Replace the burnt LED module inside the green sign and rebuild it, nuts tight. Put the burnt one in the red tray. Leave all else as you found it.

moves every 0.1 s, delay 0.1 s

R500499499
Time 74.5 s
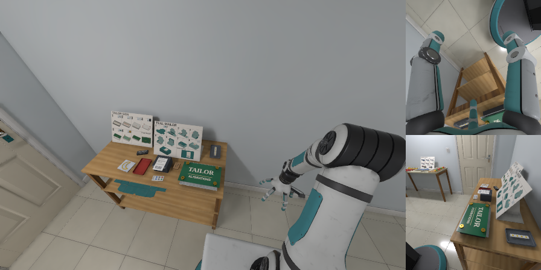C541 R608698347500600500402500520158t500410647i585472647m553573647r447573647l415472647e579550298 E511541

E506501
E522502
E546505
E573508
E599511
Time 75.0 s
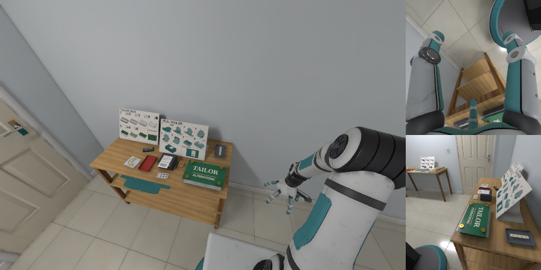C541 R617697338500600500404500527158t500410647i585472647m553573647r447573647l415472647e584550292 E516542

E623513
E643515
E659517
E669518
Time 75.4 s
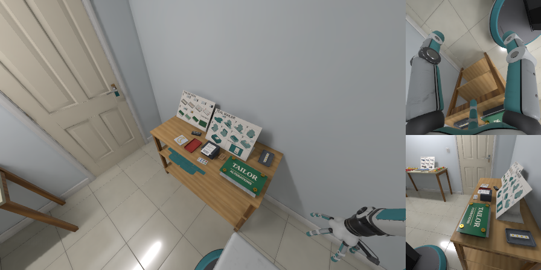C545 R656696258500600500434500575158t500410647i585472647m553573647r447573647l415472647e604549237 E548545

E674519
E673518
E666518
E654516
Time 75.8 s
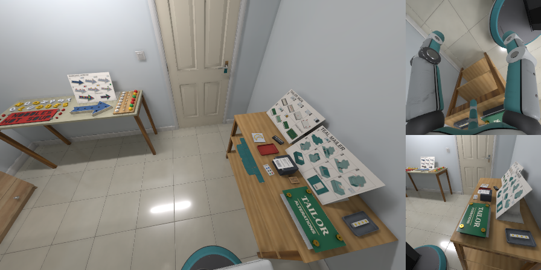C549 R632695145500600500503500600158t500410647i585472647m553573647r447573647l415472647e579548166 E591550

E637515
E616512
E591510
E562507
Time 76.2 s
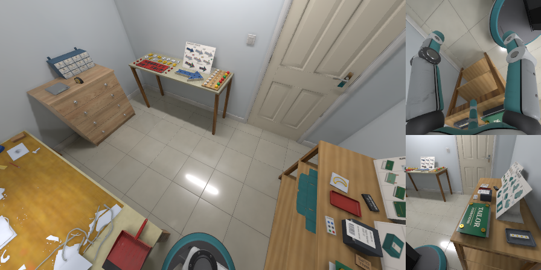C553 R561694087500600500558500582158t500410647i585472647m553573647r447573647l415472647e528547134 E625553

E535504
hold
hold
hold
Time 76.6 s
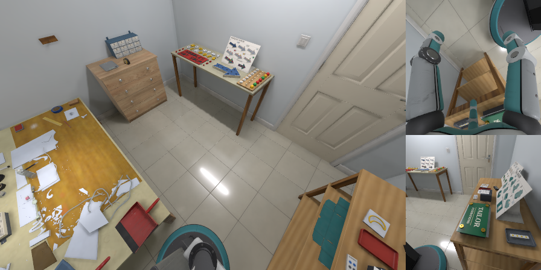C554 R536694080500600500570500571158t500410647i585472647m553573647r447573647l415472647e512546131 E634554

hold
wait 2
E497500
E487500
E468500
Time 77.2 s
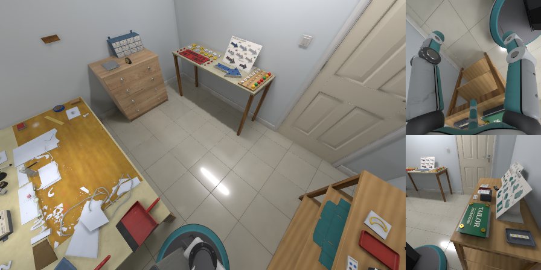C554 R538694080500600500570500572158t500410647i585472647m553573647r447573647l415472647e513546131 E634554

E444500
E419500
E395501
E373501
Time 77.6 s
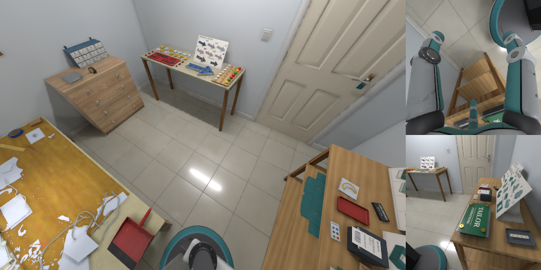C554 R574694094500600500550500586158t500410647i585472647m553573647r447573647l415472647e537546137 E620554

E355501
E340501
E330501
E323501
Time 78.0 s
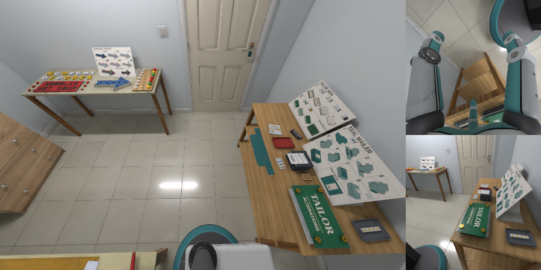C554 R643694165500600500489500599158t500410647i585472647m553573647r447573647l415472647e587546178 E584555

E320501
E322501
E329501
E339501
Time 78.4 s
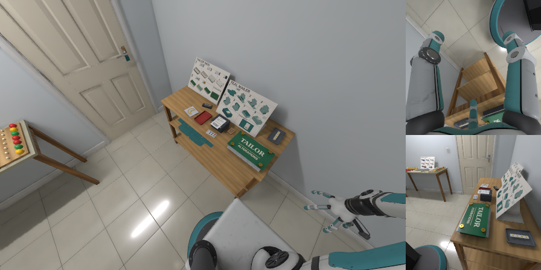C555 R650693286500600500423500563158t500410647i585472647m553573647r447573647l415472647e601546256 E539555

E354501
E372501
E394501
E417501
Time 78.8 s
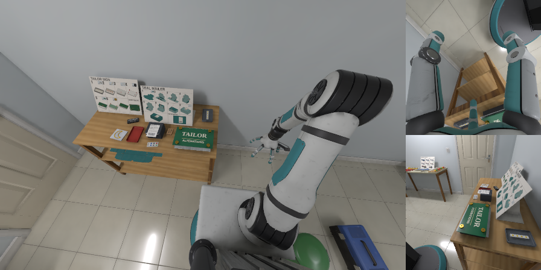C555 R591693365500600500400500506158t500410647i585472647m553573647r447573647l415472647e569546312 E503555

E443500
hold
hold
hold
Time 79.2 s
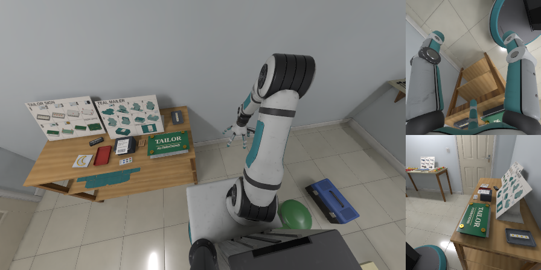C555 R556693383500600500402500481158t500410647i585472647m553573647r447573647l415472647e548546327 E489555

hold
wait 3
B500501500
B500507500
B501516500
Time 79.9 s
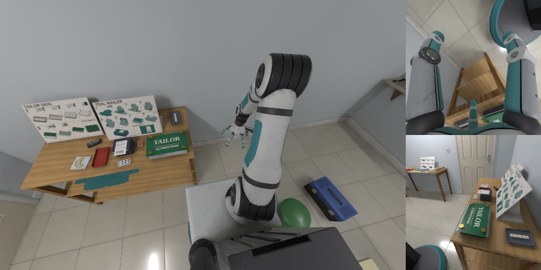C555 R556693384500600500402500481158t500410647i585472647m553573647r447573647l415472647e547546327 E489555

B502527500
B502537501
B503545501
B503552501
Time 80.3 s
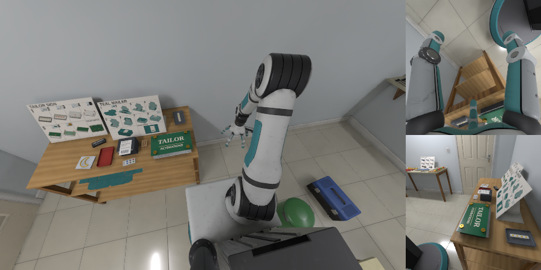C555 R555694384500600500402500481158t500410647i585472647m553573647r447573647l415472647e546546327 E488555

B504558501
B504563501
B504567501
B504568501
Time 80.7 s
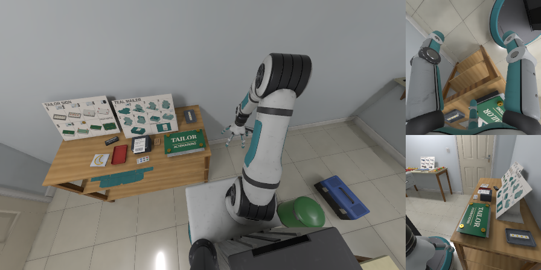C555 R555694384500600500402500481158t500410647i585472647m553573647r447573647l415472647e543546327 E489555

B504567501
B504565501
B504562501
B503558501
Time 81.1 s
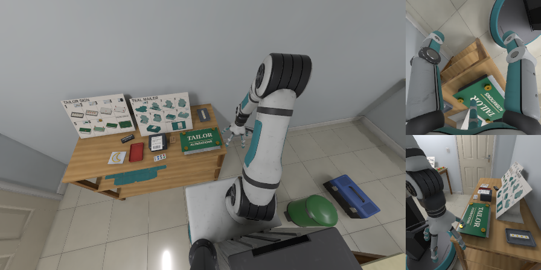C555 R556693384500600500402500481158t500410647i585472647m553573647r447573647l415472647e548546328 E489555

B503551501
B503543500
B502535500
B501525500
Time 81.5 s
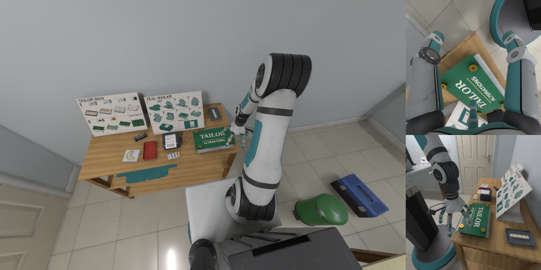C555 R556693384500600500402500481158t500410647i585472647m553573647r447573647l415472647e547546327 E489555

B501515501
hold
hold
hold
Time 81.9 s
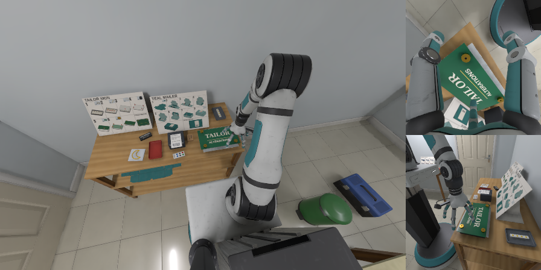C555 R556693384500600500402500481158t500410647i585472647m553573647r447573647l415472647e549546328 E489555

hold
hold
hold
hold
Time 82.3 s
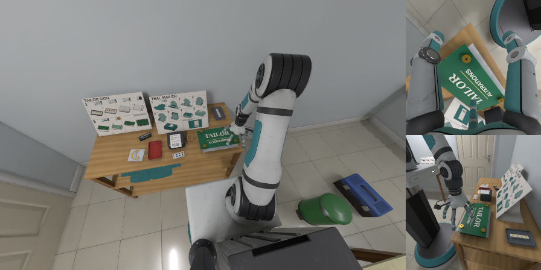C555 R556693384500600500402500481158t500410647i585472647m553573647r447573647l415472647e547546327 E489555

hold
R501499499500513500500t500502500i498501500m499498500r501498500l502501500
R502498499500528500500t500506500i494502500m497495500r503495500l506502500
R504498500500540500500t500509500i492503500m495493500r505493500l508503500
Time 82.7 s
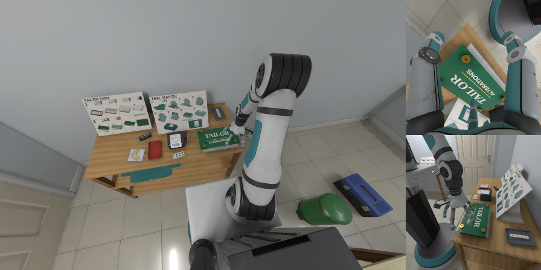C555 R556693384500600500400500501158t500413647i583473647m551570647r449570647l417473647e548546327 E489555

R504498500500548500500t500510500i491503500m494492500r506492500l509503500
R504498499500552500500t500509500i491503500m494492500r506492500l509503500
R504498499500552500500t500507500i490503500m494492500r506492500l510503500
R504498499500552500500t500505500i490503500m494491500r506491500l510503500
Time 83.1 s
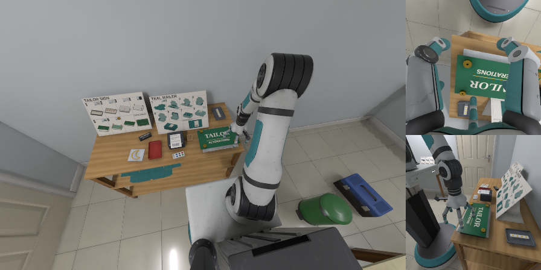C555 R557693384500600500421500562136t500424647i572477647m545561647r455561647l428477647e548546327 E489555

R505498500500552500500t500505500i490503500m494491500r506491500l510503500
R505497500500552499500t500506500i490503500m493491500r507491500l510503500
R504497500500552499500t500507500i490503500m493491500r507491500l510503500
R504498500501552500500t500508500i489504500m493491500r507491500l511504500
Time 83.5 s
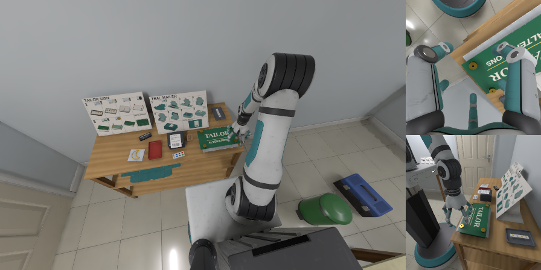C555 R559692384501600499488501599114t500431647i560480647m537551647r463551647l440480647e549546327 E489555

R504498499501553500500t500509500i489504500m493491500r507491500l511504500
R504498499500553500500t500509500i489504500m493491500r507491500l511504500
R504498500500552500500t500509500i489503500m493491500r507491500l511503500
R504498500500552500500t500508500i489503500m493491500r507491500l511503500
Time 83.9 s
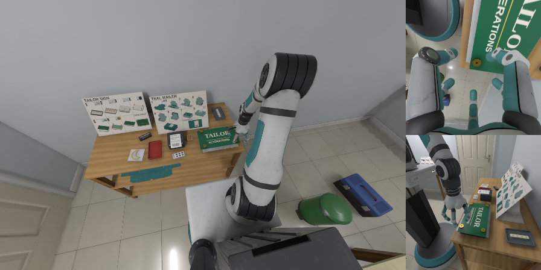C555 R561691384500600499570500572085t500444647i546485647m528539647r472539647l454485647e550546326 E489555

R504497499500551500500t500509500i489503500m493490500r507490500l511504500
R504498499501544500500t500510500i489504500m493490500r507490500l511504500
R503498499501534500500t500511500i494502500m497495500r503495500l506502500
R502499499500519500500t500511499i494502499m497495499r503495499l506502499
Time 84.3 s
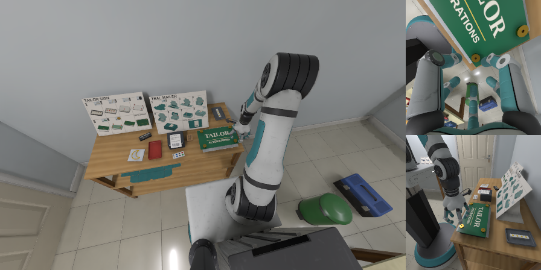C555 R562691384500600500598500520062t500454647i535489647m521529647r479529647l465489647e550545326 E489555

Rt500511499
Rt500506500i497501500l503501500
R500499499t500505500m499499500r501499500
Rt500501500i499500500l501500500
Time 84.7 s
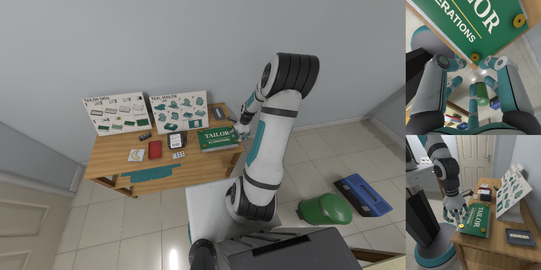C555 R563691384500600500600500509049t500466647i530490647m519525646r481525646l470490647e550545326 E489555

Rt500506498i491503497m494492497r506492497l509503497
Rt500501500i499500500m500499500r501500500l501500500
Rt500502500i497501499m498498499r502498499l503501499
Rt500500501i504499501m502504501r497503501l496499501
Rm502503501
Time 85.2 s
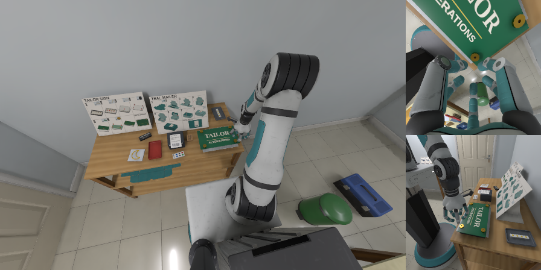C555 R562691384500600500600500509042t500469646i527491646m516523646r484523646l473491646e550545326 E489555

Rr498502501
hold
hold
R500498498
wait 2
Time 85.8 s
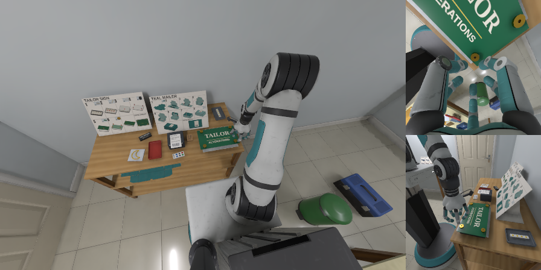C555 R562691384500600500600500509046t500469647i529490646m518525646r482525646l471491646e550545326 E489555

hold
R500503500500513500500
R500507501500527500500
R499510502500539500500
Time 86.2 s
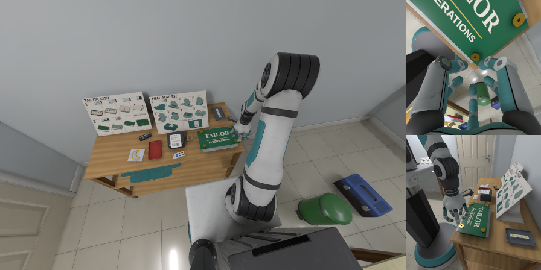C555 R562691384500600500600500502046t500469647i529490646m518525646r482525646l471491646e550545326 E489555

R498511502501547500500
R498512502501551500500
R498512502501551500500
R498512502500551500500
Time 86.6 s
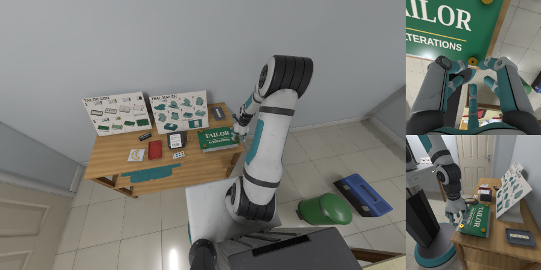C555 R562696385500600500580500440046t500469647i529491646m518525646r482525646l471491646e551548330 E489555

R498512502500551500500
R498510502501545500500
R499508501501536500500
R499505500500523500500
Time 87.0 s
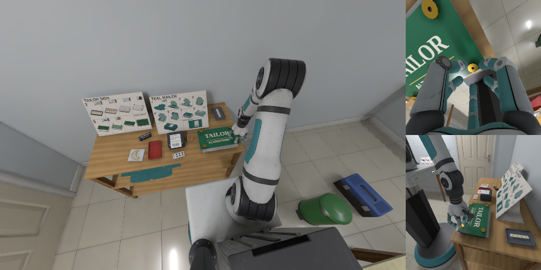C555 R561702387500600500512500401046t500469647i529490646m518525646r482525646l471491646e551553334 E489555

hold
R500500499500502500500
hold
hold
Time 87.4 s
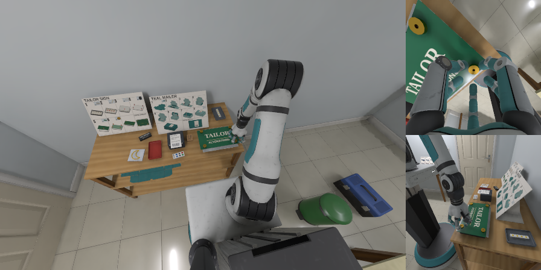C555 R560703387500600500497500400046t500469647i529490646m518525646r482525646l471491646e551553335 E489555

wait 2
R501502499500499500500t500502500i498501500m499498500r501499500l502500500
R501505499500498500500t500505500i496501500m497496500r503496500l504501500
R501507499t500505500i496501500l504501500
R500507499501498500500t500505500i496501500m497496500r503496500l504501500
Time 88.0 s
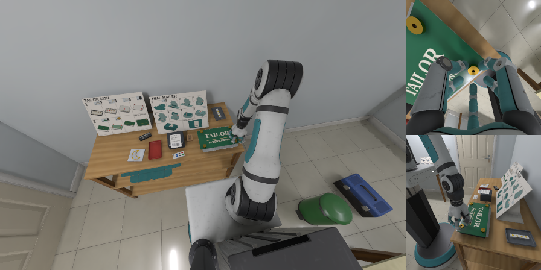C555 R561704387500600500499500400042t500471647i528491646m517524647r483523647l472491646e551554336 E489555

R500507498t500505500i496501500m497496500r503496500l504501500
R500506498500499500500t500505500i496501500m497496500r503496500l504501500
R501506499500499500500t500505500i496502500m497496500r503496500l504502500
R501506499500498500500t500505500i496502500m497496500r503496500l504502500
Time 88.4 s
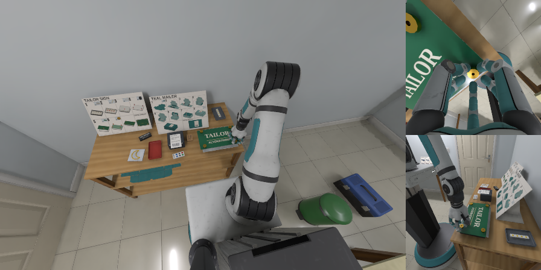C555 R561708386500600500501500400030t500478647i523492646m514519647r486519647l477492646e551556337 E489555

R501504499500498500500t500505500i495502500m497496500r503496500l505502500
R500501498500495500500t500499500i495501500m497496500r503496500l505501500
R500500498500478500500i495501500m500499500r501500500l500499500
R500500498500459500500t500502499i499500500m499498499r502498499l502500499
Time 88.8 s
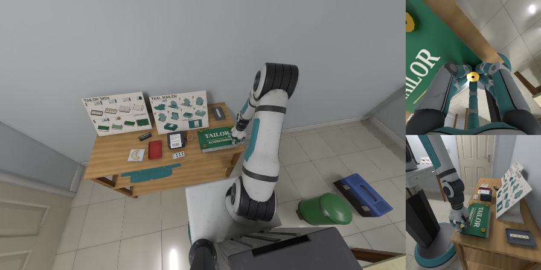C555 R561709386500600500506500400023t500481648i519494647m511515647r488515647l480494647e552557338 E489555

R500500499500451500500t500508497i495501497m497495497r504496497l505503497
R500499499500450500500t500511496i490502495m494492495r507491495l510505495
R500499499500449500500t500512495i487502493m493490494r508489493l513506494
R500499499500449500500l512505494
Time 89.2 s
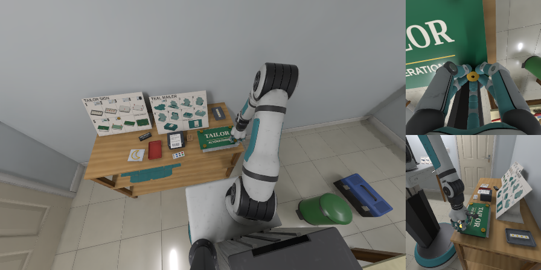C555 R561710386500600500567500425021t500481647i518495647m510514647r490515647l482494646e552557338 E489555

R501499499500449501500i487501493m493490493
R501499499500448501500r506489493l511504494
R500499498500447500500
R500499498500446500500
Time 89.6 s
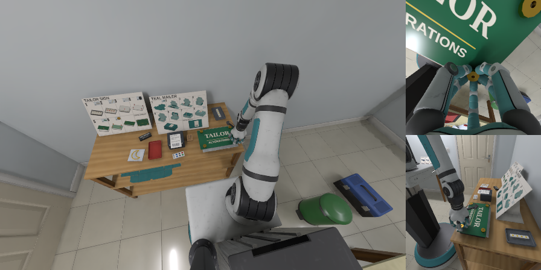C555 R561710386499600500600501503020t500481647i518496646m510514646r490514647l483494646e552557338 E489555

R500499498500446500500
R500498498500447500500
R500498498500447500500
R501499498500446500500i486500493m493489494l510505494
